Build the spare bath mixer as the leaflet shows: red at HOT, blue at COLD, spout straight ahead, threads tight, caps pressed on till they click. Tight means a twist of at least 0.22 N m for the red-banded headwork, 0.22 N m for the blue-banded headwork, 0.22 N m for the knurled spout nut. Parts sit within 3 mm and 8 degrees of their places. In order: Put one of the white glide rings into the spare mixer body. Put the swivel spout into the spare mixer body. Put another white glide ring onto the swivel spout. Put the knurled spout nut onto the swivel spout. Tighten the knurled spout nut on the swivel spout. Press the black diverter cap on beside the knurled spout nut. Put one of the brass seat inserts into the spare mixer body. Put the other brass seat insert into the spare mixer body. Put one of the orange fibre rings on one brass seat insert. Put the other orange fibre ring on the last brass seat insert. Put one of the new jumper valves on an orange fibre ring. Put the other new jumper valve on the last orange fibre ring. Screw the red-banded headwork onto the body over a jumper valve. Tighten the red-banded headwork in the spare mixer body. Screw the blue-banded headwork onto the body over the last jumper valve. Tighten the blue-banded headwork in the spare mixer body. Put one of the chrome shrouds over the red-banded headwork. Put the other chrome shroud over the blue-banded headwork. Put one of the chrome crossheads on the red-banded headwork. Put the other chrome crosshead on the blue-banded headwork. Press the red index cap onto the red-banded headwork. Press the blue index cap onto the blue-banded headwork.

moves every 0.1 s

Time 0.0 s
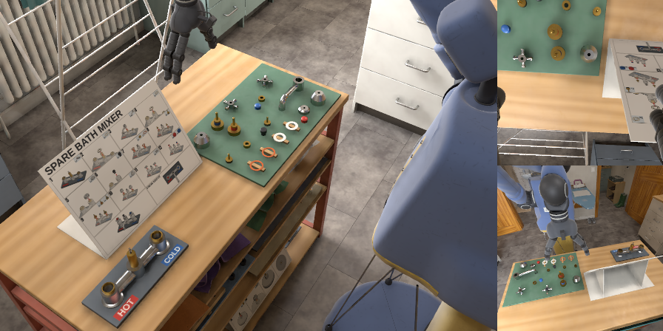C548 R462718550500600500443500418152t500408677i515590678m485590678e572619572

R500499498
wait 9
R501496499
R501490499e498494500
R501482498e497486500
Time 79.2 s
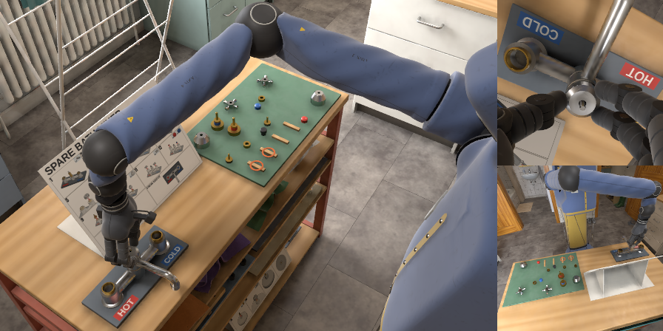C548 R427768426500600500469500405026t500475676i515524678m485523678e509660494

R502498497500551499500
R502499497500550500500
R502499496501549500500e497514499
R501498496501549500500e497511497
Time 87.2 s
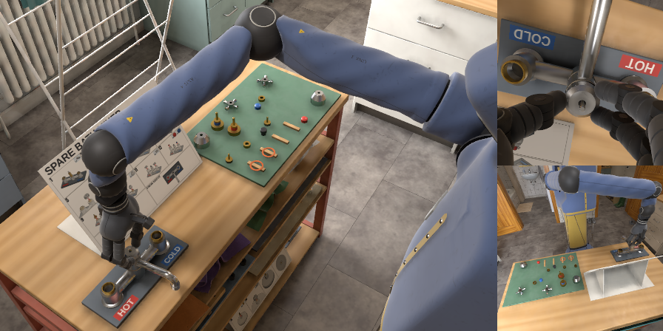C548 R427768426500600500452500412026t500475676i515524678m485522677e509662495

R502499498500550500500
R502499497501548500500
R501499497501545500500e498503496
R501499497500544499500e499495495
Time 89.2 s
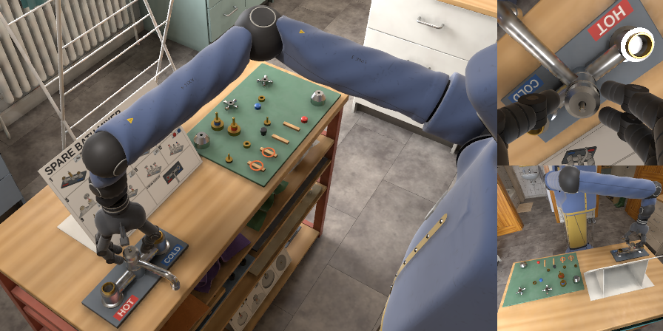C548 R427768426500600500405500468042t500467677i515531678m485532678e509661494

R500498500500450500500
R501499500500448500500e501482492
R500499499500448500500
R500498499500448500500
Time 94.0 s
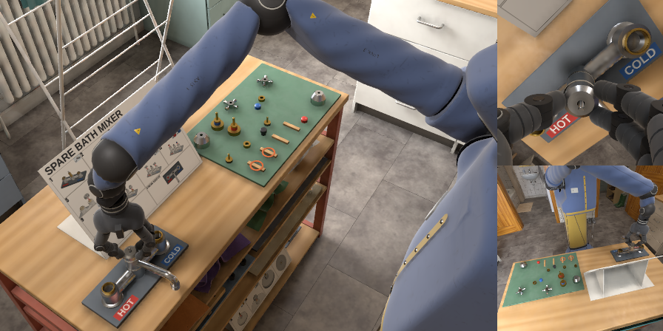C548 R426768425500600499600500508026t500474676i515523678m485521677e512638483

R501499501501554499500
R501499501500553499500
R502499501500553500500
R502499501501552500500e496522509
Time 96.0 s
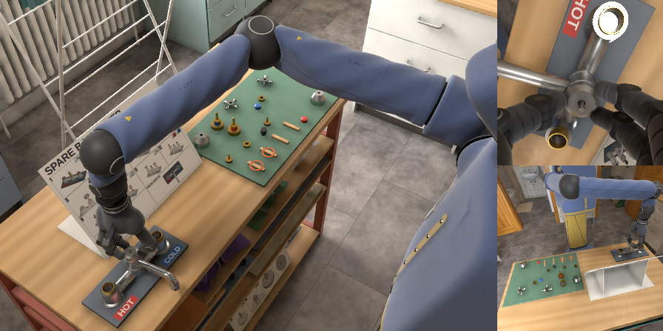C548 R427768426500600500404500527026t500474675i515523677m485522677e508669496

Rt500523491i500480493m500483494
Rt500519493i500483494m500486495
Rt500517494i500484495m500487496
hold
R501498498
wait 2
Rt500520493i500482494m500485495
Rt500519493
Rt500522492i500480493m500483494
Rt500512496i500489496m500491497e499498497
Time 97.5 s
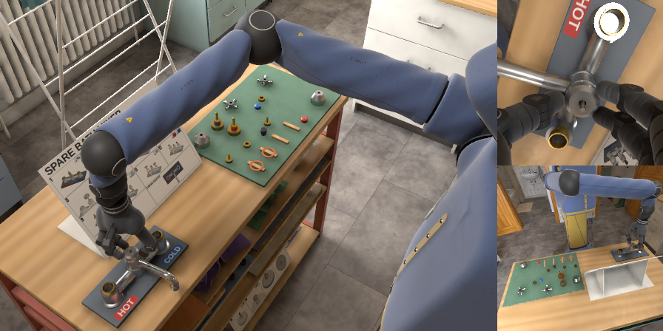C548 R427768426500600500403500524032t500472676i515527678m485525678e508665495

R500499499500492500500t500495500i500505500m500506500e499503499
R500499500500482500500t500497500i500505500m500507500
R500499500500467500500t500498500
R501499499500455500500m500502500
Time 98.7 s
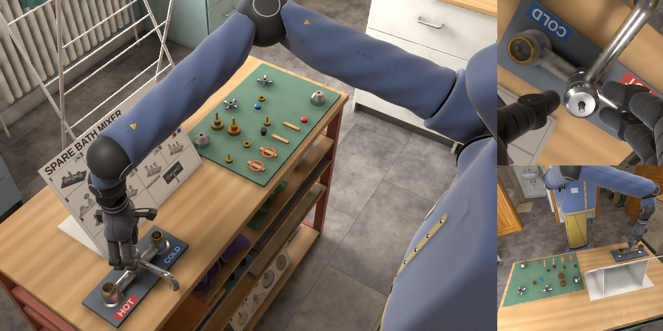C548 R427768426500600500505500400042t500467676i515532678m485532678e510648489

R500498499500448500500e502482488
R500498499499447500500
R500499499499446500500e502480485
R500499499500445500500
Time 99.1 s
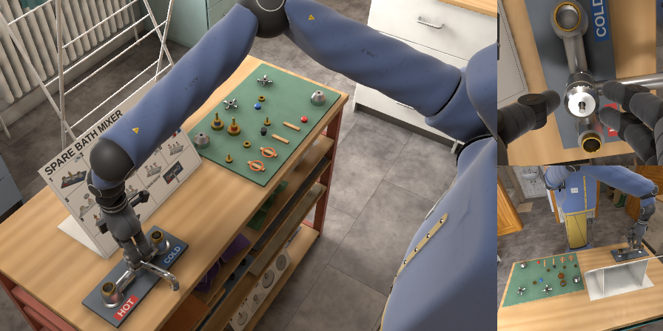C548 R426768426500600500574500433042t500467676i515532678m485532678e511640484

R501498498500445500500
R501499498500445500500
R500498499499445501500e504480480
R500498499499444501500
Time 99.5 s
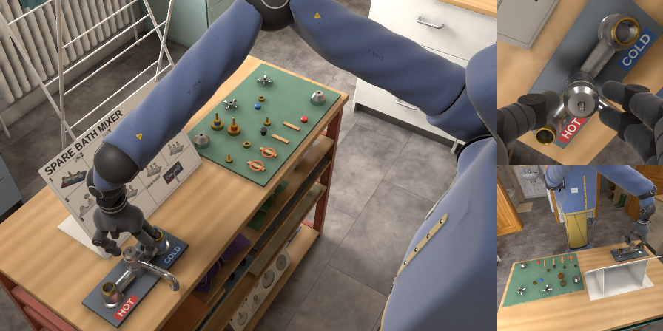C548 R426768426500600500600500507042t500467676i515532678m485532678e513630475

R501498498500443500500
R502499498500443500500
R501499499499443500500
R501498500499442500500e504483475
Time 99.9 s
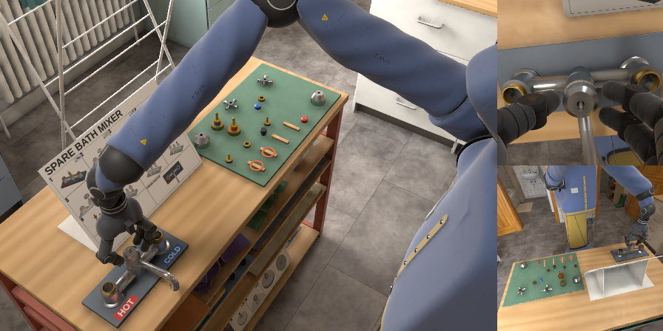C548 R426768425500600500561500579042t500467676i515532678m485532678e515622466

R502498499499442500500
R502498499499442501500
R502499499499444501500
R501498500500449500500e501496483
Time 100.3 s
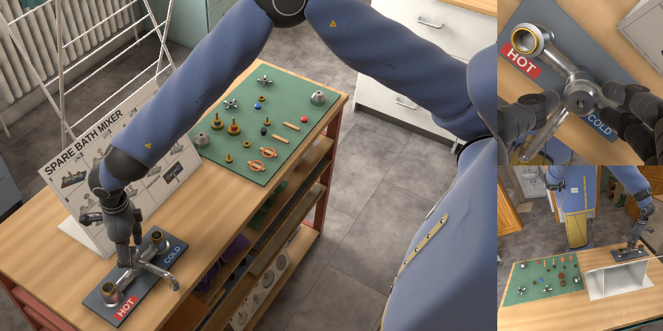C548 R427768425500600500483500598042t500467676i515532678m485532678e517614454

R501498499500455500500e499501493
R501499500499462500500e498504501
R501499500500477500500
R501499500500492500500
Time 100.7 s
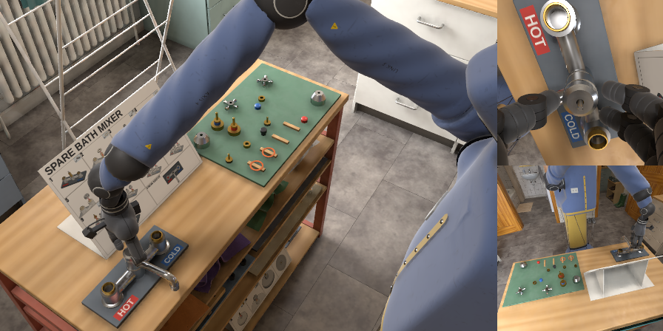C548 R427768426500600500442500581042t500467676i515532678m485532678e518614451

hold
R501499499
Rt500504500i500495500m500495500
Re496506507
R501499499500501500500t500504500i500495500m500495500e496508511
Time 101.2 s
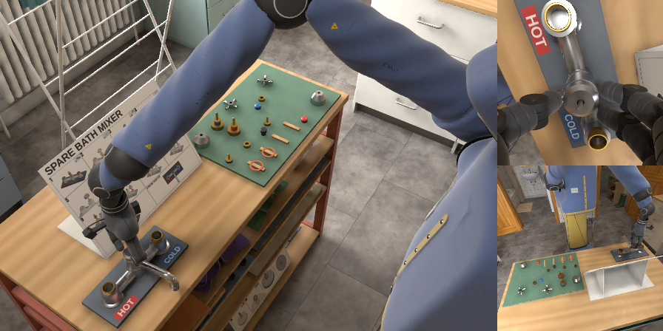C548 R427768425500600500442500581036t500470676i515529678m485529678e518614452

R501499499500502500500t500504501i500495500m500495500e496508511
R501499500t500504501i500495500m500495500e496508510
R500498499500503500500t500499500i500495500m500495500e496508510
R500499499500505500500t500502500i500499500m500499500e496510512
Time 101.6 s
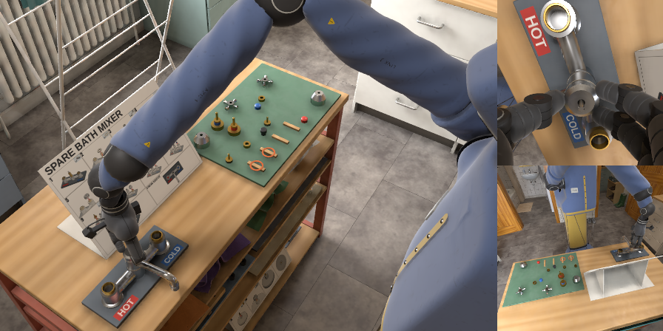C548 R427768425500600500444501583030t500472677i515525679m485524678e517616457

R501499499501511500500t500513495i500491497m500492497e494516521
R501499499501521500500t500525491i500484494m500484494e492522529
R500499499500537500500t500530487i500477491m500478491
R500499500500550500500
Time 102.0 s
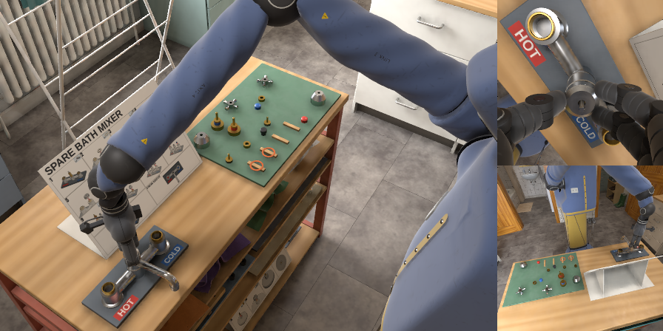C548 R427768425500600500473500596026t500475676i515524678m485523678e515622468

R500499500501556500500m500478492
R500499500501557500500m500479492
R500498500501557500500
R500499500501556500500
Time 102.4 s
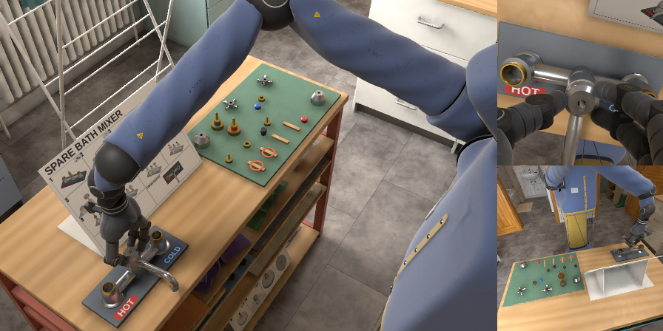C548 R427768425500600500552500585026t500475676i515523678m485523677e513632478

R500499500501555500500
R500499500500554500500
R501499500500552500500e495522512
R501498501501547500500
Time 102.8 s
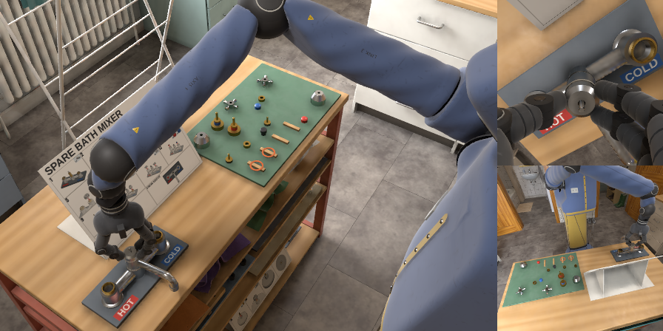C548 R426768425500600499597501524026t500475676i515523678m485523677e511641485

R501499500501544499500e496516504
R501499500500545499500e497514504
R502499500500549500500
R502499500501551500500
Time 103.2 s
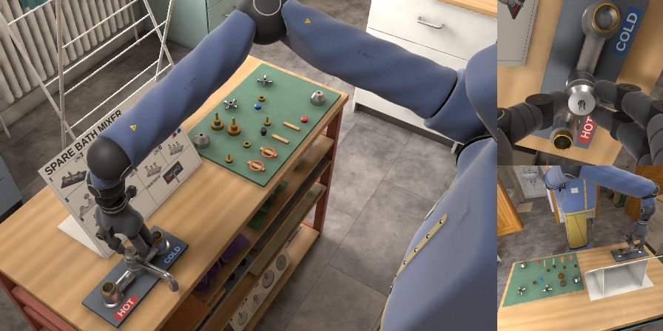C548 R426768426500600500591500458026t500475676i515523678m485523677e510647488

R502498500501552500500
R502499500500553500500e496520506
R502499500500552500500
R502498499500551499500
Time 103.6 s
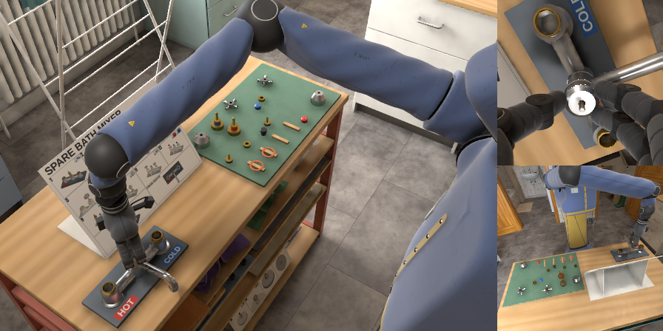C548 R426768426499600500536500407026t500475676i515523678m485523678e510655492

R502499499500540499500e497510499
R502499499500526500500e499495495
R502498498501517500500e500488492
R502498498500515500500e500488492
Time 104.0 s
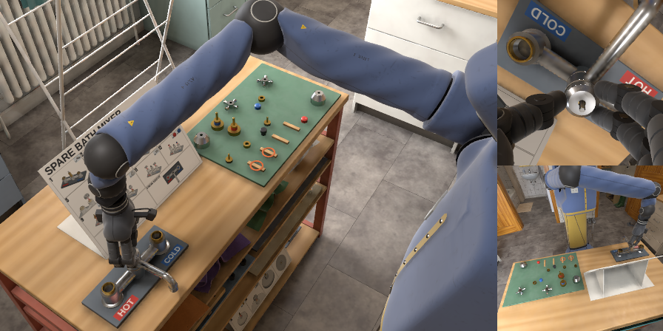C548 R427768426500600500492500400026t500475676i515523678m485523678e509655492

R502499499500515500500e501487493
R502498499500515500500
R502499498500515500500e499496495
R502499498500515500500e500492494
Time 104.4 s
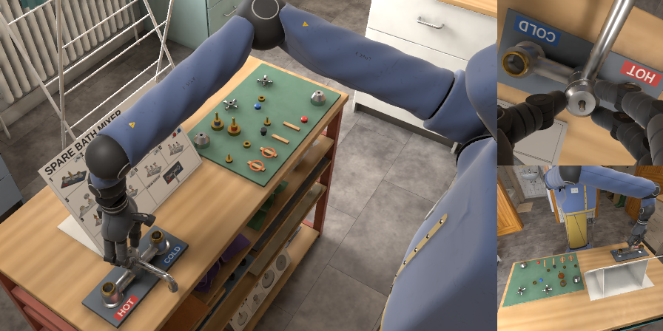C548 R427768426500600500470500405026t500475676i515523678m485523678e510651490

R502498498500515500500
R502499498500515500500
R502499498500515500500
R502498498500515500500e498505499
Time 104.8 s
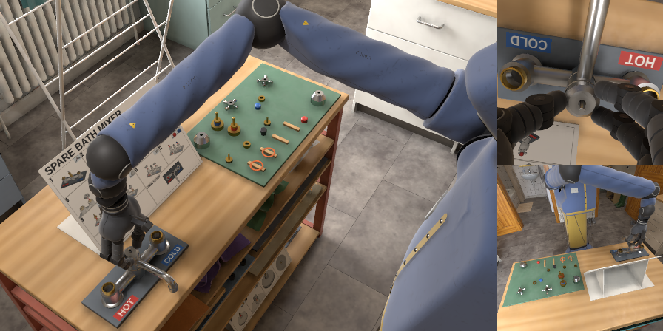C548 R427768426500600500450500414026t500475676i515523678m485523678e510651491

R501498498500512500500
R501499498500508500500
R501499498500505500500
R501498498500505500500
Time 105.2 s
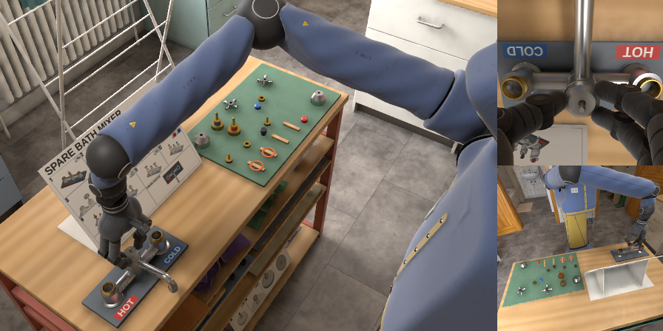C548 R427768426500600500439500421026t500475676i515523678m485523678e510652491

R501499498500506500500e499499496
R501499498500506500500
R501498498500506500500e499497495
R501499498500506500500
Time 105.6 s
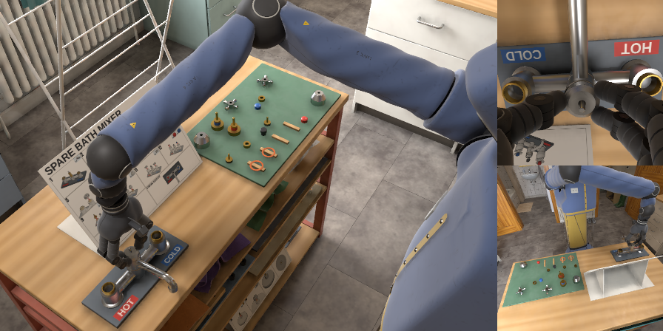C548 R427768426500600500433500425026t500475676i515523678m485523678e510650490

R501499499500499500500e498505499
hold
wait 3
Rt500521492i500483494m500483495
R501498499t500507498i500494499m500494499
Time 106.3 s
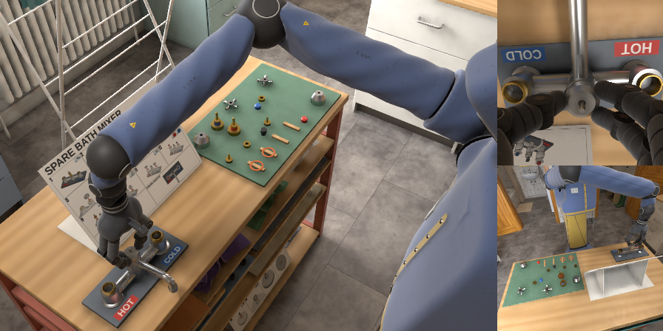C548 R427768426500600500434500425026t500475676i515524678m485523678e510651490

Rt500499500i500501500m500501500
Rt500498500i500502500m500502500
R500498499t500497499i500503499m500503499
R500497499t500496500i500503500m500503500
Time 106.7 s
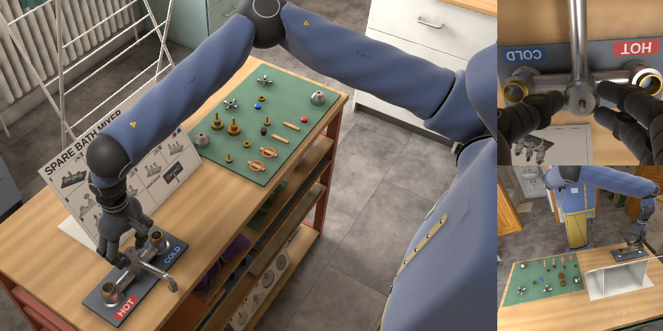C548 R427768426500600500434500425033t500471676i515527678m485527678e510650490

R501493499t500494500i500507500m500506500
R501489499t500496500
R501488499i500503500
R501490498t500499500
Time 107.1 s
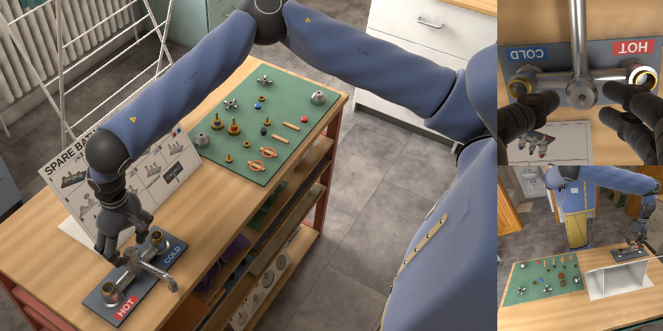C548 R427764426500600500434500425043t500467676i515533678m485532678e511649491

R500494498
R500497499
hold
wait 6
Rt500497502i500503501m500503501
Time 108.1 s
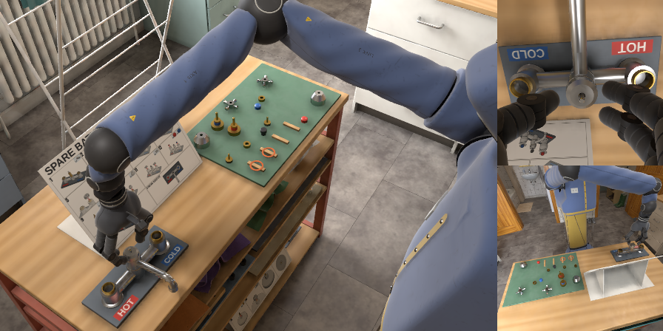C548 R427763426500600500434500425043t500466676i515532678m485532678e511648490

Rt500483505i500517504m500517504
Rt500467505i500534504m500534504
Rt500454500i500549499m500549499
Rt500458496
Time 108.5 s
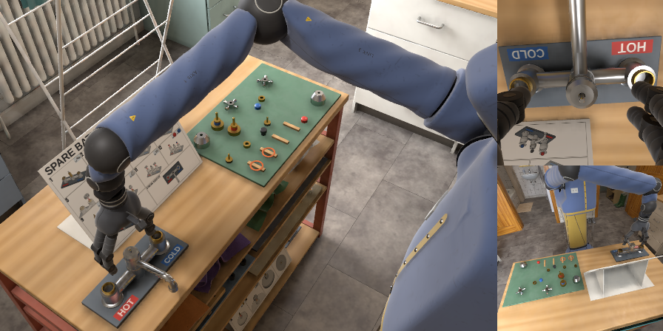C548 R427763426500600500434500425126t500426681i515574682m485574682e511648490

Rt500475495i500525495m500525495
Rt500489496
hold
hold
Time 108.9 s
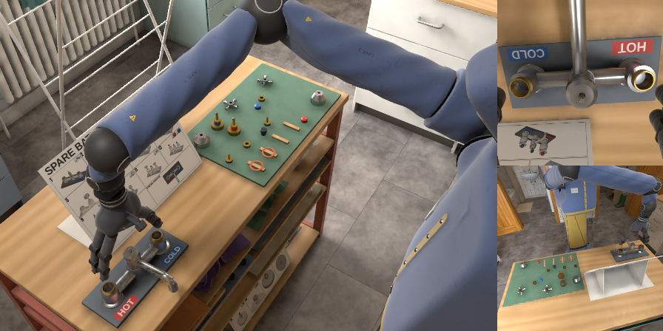C548 R427763426500600500434500425152t500408677i515590678m485590678e511648490

R504490504t500508500i500492500m500491500e504487499
R508480512t500513500i500488500m500488500e511473503
R518476526t500512500i500489500m500489500e519473521
R529481540500501500500t500509499i500490499m500489499e525483540
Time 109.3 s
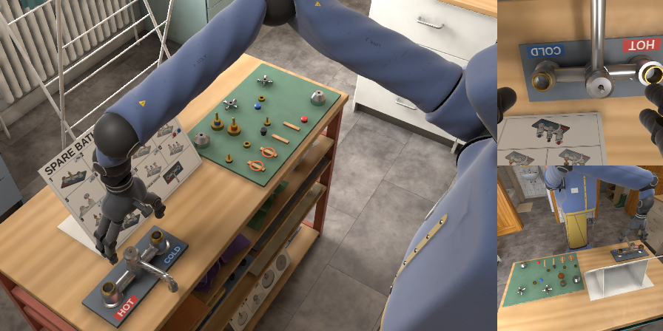C548 R432757434500600500434500425133t500421677i515577679m485577678e516639494

R535489551t500506500i500490500m500489500e529490550
R536495554500501499500t500506500i500489500m500489500e531494551
R536500554500501499500t500506500i500489500m500488500e532498550
R537502554500502499500t500507500i500489500m500488500e534499548
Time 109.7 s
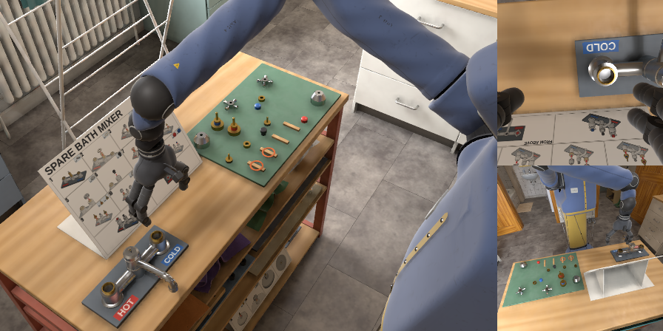C548 R447755457499600500433499426111t500430677i515564678m485562678e530635516

R537503553t500508500i500489500m500488500e535501545
R537504553t500508500i500489500m500488500e537502544
R536506553500501499500t500509500i500489500m500488498e537504542
R536508553t500509500i500488496m500488492e538505540
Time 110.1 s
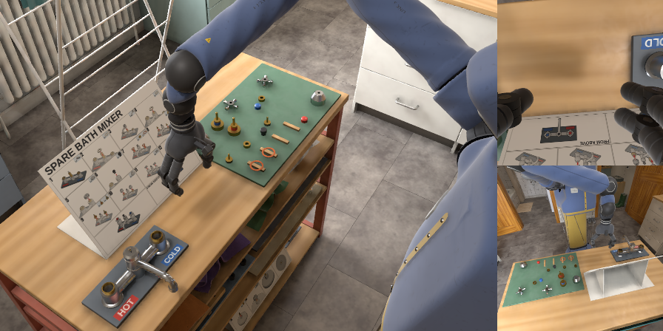C548 R463758480499600499432499427087t500440677i515550678m485547677e547635535

R536508553501502499500t500509500i500488490m500488486e540506538
R536509553t500509500i500488484m500488485e541507536
R536509551t500509498i500489486m500489490e542512536
R535509550500501499500t500512491i500489492m500490496e542516535
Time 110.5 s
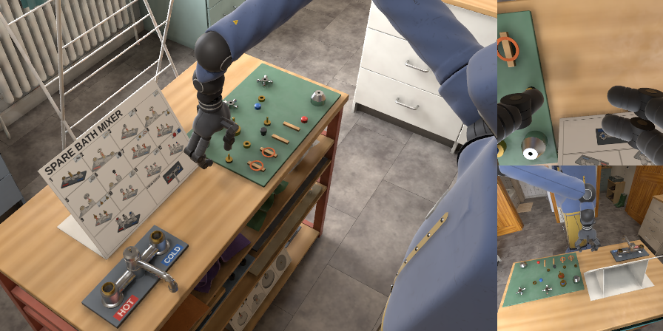C548 R478762502500600500430499428059t500451676i515534662m485531661e565638551

R535511551t500512486i500489497m500491499
R535512551501501500500t500512485i500494499
R535513552501502500500t500510490i500494499m500495499e544513526
R536514552t500508496i500496500e545513524
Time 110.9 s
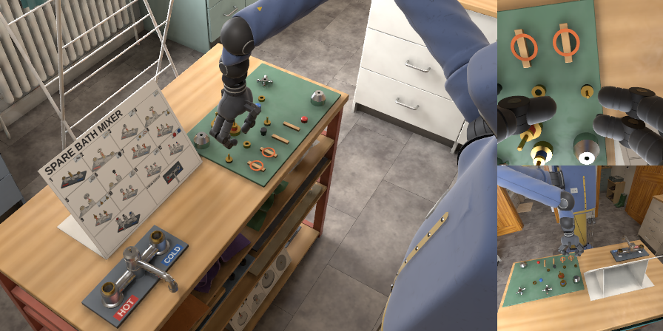C548 R493768524500600499429499430035t500467659i515525660m485523660e585644563

R535515551t500506499e543514521
R535517550501501500500t500505500e542516519
R533519548t500506500e537517516
R529521542t500505499i500499499m500499500e532518514
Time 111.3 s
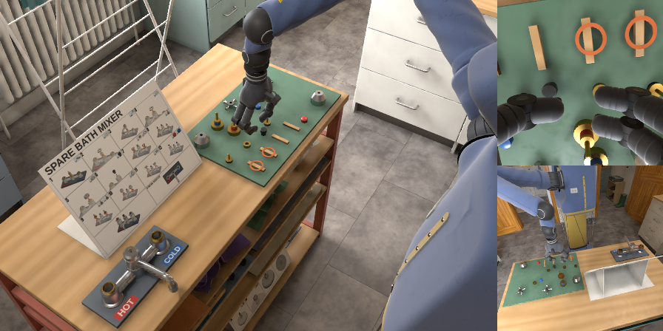C548 R507776545500600500428499430026t500474659i515523660m485522660e603649571

R521521530501501499500t500502500i500499500m500500501e520516510
R512518517t500501499i500498499m500498499e510513506
R505511506t500501500i500501500m500501500e503508503
Ri500501500e501504501
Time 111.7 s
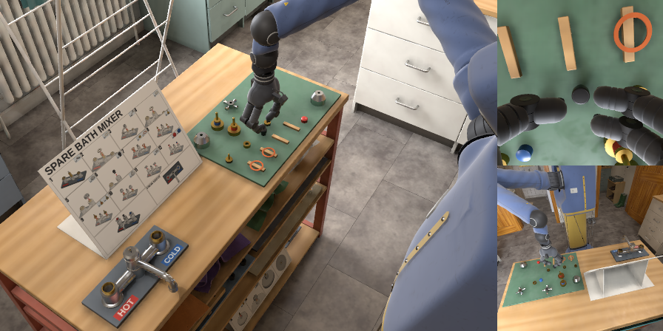C548 R512783553500600500428500431023t500476658i515522660m485522660e609654574

hold
R501498498500500500500
R500499499
R500505499
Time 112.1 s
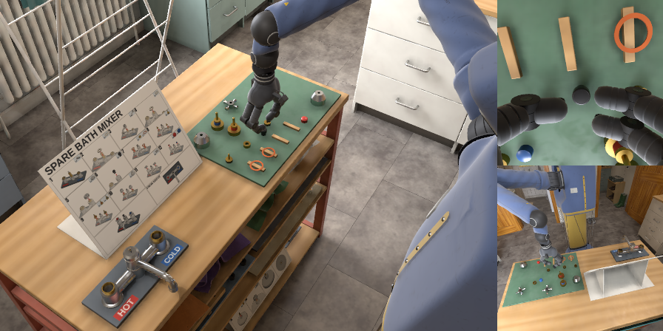C548 R512783553500600500428500431024t500476658i515522660m485523660e609654574

R500512499e498514503
R500515499e501524506
R501514499
R501508499
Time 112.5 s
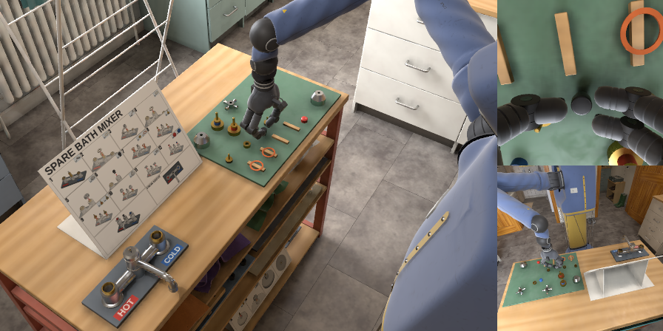C548 R512790553501600500428500431024t500476658i515522660m485523660e609661576

hold
hold
R500498499
hold
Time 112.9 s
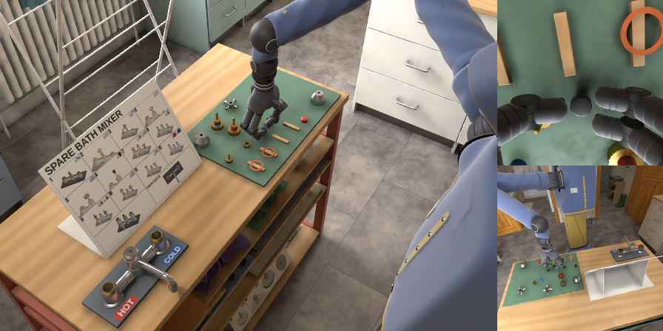C548 R512790553500600500428500431024t500476658i515522660m485523660e609661576

hold
Rt500505500i500495500m500495500
R500499499
hold
Rt500503500i500495500m500495500
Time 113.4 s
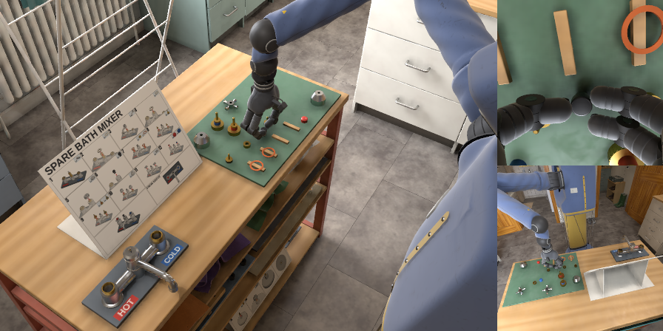C548 R512790553500600500428500431015t500481658i515518660m485518660e609661576

Rm500495500
Rt500503500i500495500m500495500
Rt500500501i500499500m500495500
R500497499t500499500m500501500
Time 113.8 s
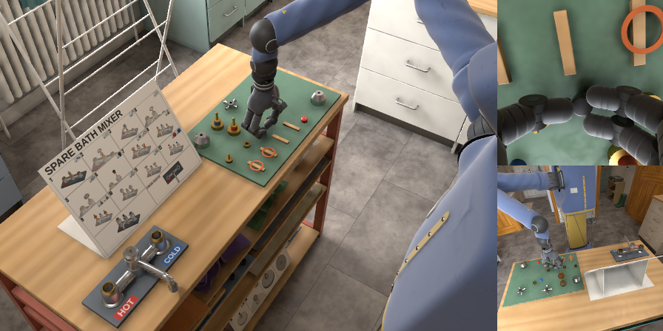C548 R512790553500600500428500431009t500483659i515515660m485514660e609661576

R499487497t500501499i500498499m500499499
R496477492t500504497i500497498m500498498
R486470477t500504498i500496499m500497499
R476469461t500504499i500497499m500497499e473484490
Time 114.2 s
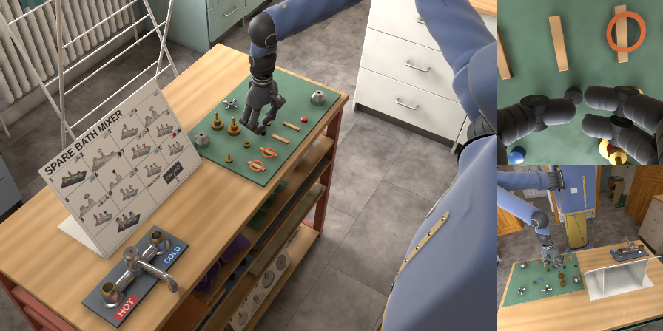C548 R509783549500600500428500431005t500485657i515512659m485512659e607658575

R475476460t500503502i500497501m500496501e470486489
R486488477t500503502i500497501e481494493
R497497494500500500500t500503501i500497501m500496501
Rt500504500i500497500
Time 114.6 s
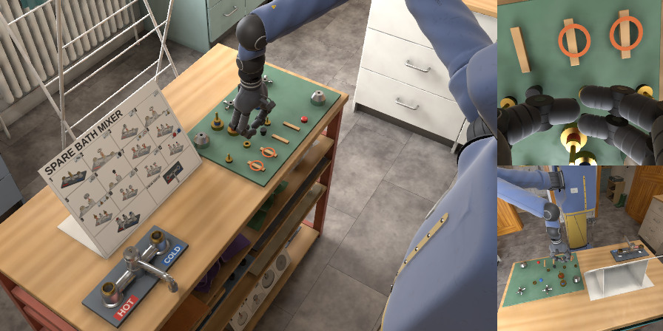C548 R502777539500600500428500431000t500489659i515509660m485508660e599654572

Rt500501499i500499499m500499499
Rt500503498i500497499m500497499
R500498498t500504497i500496498m500496498
R505498505500501500500t500501499i500499499m500499499
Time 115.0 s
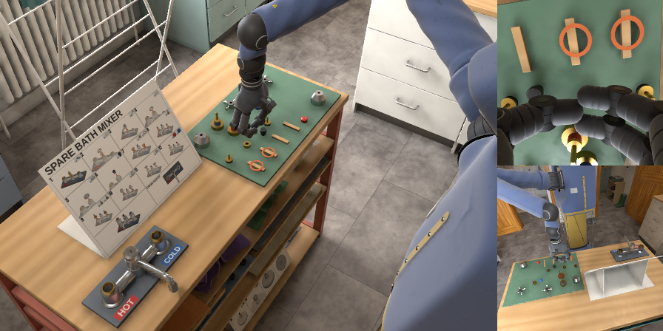C548 R503777539500600500428500431000t500492657i515506659m485505659e599654572

R511497515500502500500t500493501i500508501m500508501
R518500525500504500500t500485503i500514501m500514501
R523506532500506500500t500486502i500515501m500516501e528509509
R519513526500506500500i500510501
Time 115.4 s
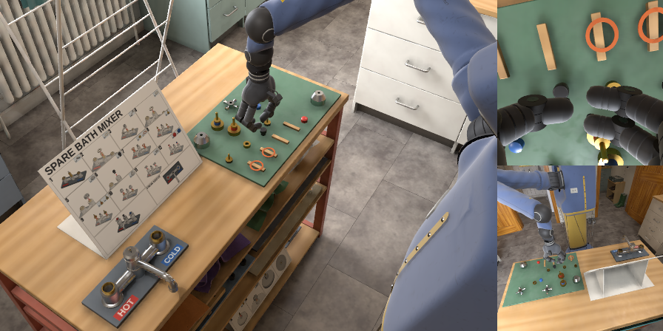C548 R509778549500600500424500435015t500480659i515517659m485517660e608656575

R510517514
R504513503t500499499m500502500
R501505499
hold
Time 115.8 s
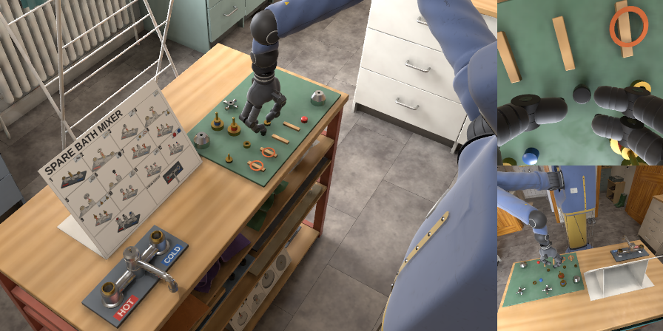C548 R512783553500600499422500437024t500476658i515522660m485523660e611659576

hold
R501506499
R500513498
R500516498
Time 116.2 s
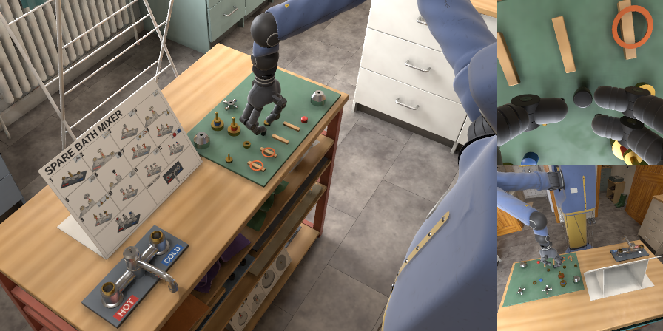C548 R512786553500600500422500437024t500476658i515522660m485523660e610661576

R500512499
R501506499
hold
hold
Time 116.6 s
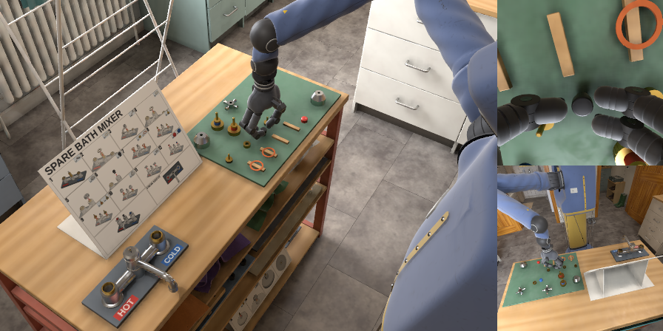C548 R512790553500600500422500437024t500476658i515522660m485523660e609663576

hold
R500499499
hold
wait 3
Rt500505500i500495500m500495500
